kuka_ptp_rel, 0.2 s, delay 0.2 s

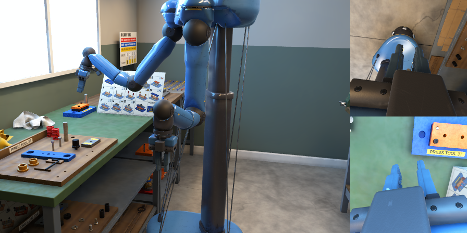R joints 26 31 96 2 -111 -13, 581 -456 1028, 27 -9 -96, -21 -98 3, 30. L joints 51 -7 120 0 -113 9, 269 450 878, 0 1 -100, 87 -50 0, 21. Torso joints 712. Base. Camera 516 1606 1376, -24 -94 -24, -97 24 2

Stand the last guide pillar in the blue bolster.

R: PTP_REL {A1 -5.33, A2 -1.26, A3 2.10, A4 -0.78, A5 -0.36, A6 5.35}
R: GRIP(34.1)
